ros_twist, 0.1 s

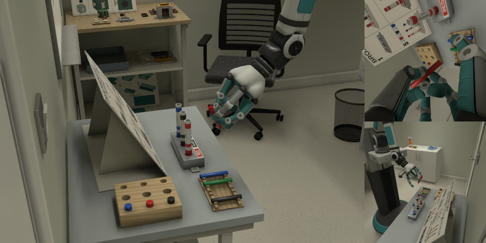R 533 18 197, 68 28 -68, -48 87 -12, 14, tips 0 -8 147, 78 -25 148, 10 15 148, -10 16 148, 21 6 99. Base. Camera 490 1110 714, 11 -89 -44, -99 -11 -3

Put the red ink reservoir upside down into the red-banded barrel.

twist: {linear: {x: 0.117, y: -0.135, z: 0.000}, angular: {x: 0.64, y: -0.68, z: 0.05}}
gripper: {position: 0.000}
thumb: {thumb_x: 0.000, thumb_y: 0.000, thumb_z: 0.000}
index: {index_x: 0.000, index_y: 0.000, index_z: 0.000}
middle: {middle_x: 0.000, middle_y: 0.000, middle_z: 0.000}
ring: {ring_x: 0.000, ring_y: 0.000, ring_z: 0.000}
little: {little_x: 0.000, little_y: 0.000, little_z: 0.000}
cmd_vel: {linear: {x: 0.000, y: 0.000}, angular: {z: 0.00}}
